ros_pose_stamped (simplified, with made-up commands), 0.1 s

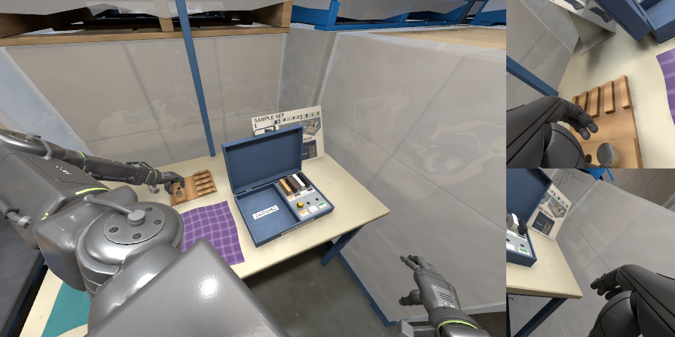R 447 -140 1004, 37 11 -92, 87 31 39, 81, tips 13 -10 103, 18 89 104, 3 90 105, -11 90 102, -24 88 86. L 224 639 894, 0 0 -100, -99 -14 0, 38, tips 13 -14 104, 20 -65 105, 5 -65 105, -9 -34 55, -18 -33 50. Base. Head 43 44. Camera 111 59 1491, 52 49 -70, 69 -73 0
right_pose: {position: {x: 0.4467, y: -0.1396, z: 1.0037}, orientation: {x: 0.564, y: 0.801, z: 0.157, w: 0.122}}
right_gripper: {position: 0.0806}
right_thumb: {thumb_x: 0.0127, thumb_y: -0.0104, thumb_z: 0.1033}
right_index: {index_x: 0.0177, index_y: 0.0890, index_z: 0.1043}
right_middle: {middle_x: 0.0033, middle_y: 0.0896, middle_z: 0.1053}
right_ring: {ring_x: -0.0105, ring_y: 0.0900, ring_z: 0.1022}
right_little: {little_x: -0.0237, little_y: 0.0879, little_z: 0.0857}
left_pose: {position: {x: 0.2237, y: 0.6392, z: 0.8943}, orientation: {x: -0.755, y: 0.656, z: -0.002, w: 0.001}}
left_gripper: {position: 0.0384}
left_thumb: {thumb_x: 0.0125, thumb_y: -0.0139, thumb_z: 0.1044}
left_index: {index_x: 0.0201, index_y: -0.0647, index_z: 0.1051}
left_middle: {middle_x: 0.0054, middle_y: -0.0652, middle_z: 0.1052}
left_ring: {ring_x: -0.0085, ring_y: -0.0339, ring_z: 0.0553}
left_little: {little_x: -0.0177, little_y: -0.0332, little_z: 0.0496}
base: {forward: 0.0000, left: 0.0000, turn_left: 0.000}
head: {pan: 0.758, tilt: 0.769}

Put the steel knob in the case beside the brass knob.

right_pose: {position: {x: 0.4468, y: -0.1401, z: 1.0035}, orientation: {x: 0.564, y: 0.801, z: 0.158, w: 0.122}}
right_thumb: {thumb_x: 0.0125, thumb_y: -0.0103, thumb_z: 0.1033}
right_ring: {ring_x: -0.0106, ring_y: 0.0899, ring_z: 0.1022}
right_little: {little_x: -0.0237, little_y: 0.0878, little_z: 0.0858}
left_pose: {position: {x: 0.2230, y: 0.6401, z: 0.8935}, orientation: {x: -0.757, y: 0.653, z: 0.001, w: 0.001}}
left_gripper: {position: 0.0385}
left_thumb: {thumb_x: 0.0126, thumb_y: -0.0135, thumb_z: 0.1044}
left_index: {index_x: 0.0200, index_y: -0.0648, index_z: 0.1050}
left_middle: {middle_x: 0.0054, middle_y: -0.0653, middle_z: 0.1052}
left_ring: {ring_x: -0.0086, ring_y: -0.0336, ring_z: 0.0546}
left_little: {little_x: -0.0183, little_y: -0.0332, little_z: 0.0488}
